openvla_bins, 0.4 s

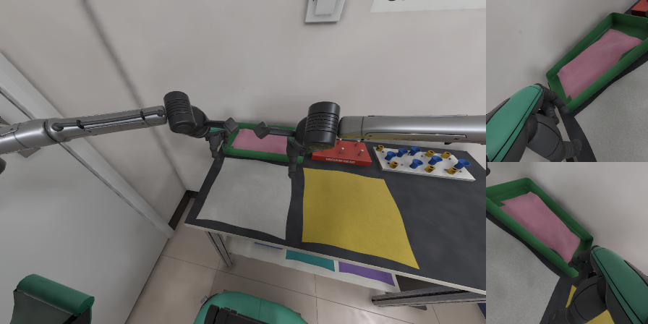R 142 -1 486, 5 69 72, 15 -72 68, 55, tips 15 0 125, 15 97 125, 6 44 74, -10 40 66, -22 39 60. L -70 -36 529, 4 68 73, -31 71 -64, 30, tips 15 -16 124, 15 -78 125, 6 -44 74, -10 -40 66, -21 -39 60. Base. Head 14 35. Camera 443, -5 -68 -73

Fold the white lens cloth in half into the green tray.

124 142 121 128 129 127 87 128 137 128 128 120 129 128 128 128 128 128 128 128 128 128 126 142 122 128 127 127 81 128 128 128 128 128 128 128 128 128 128 128 128 128 128 128 128 128 128 128 128
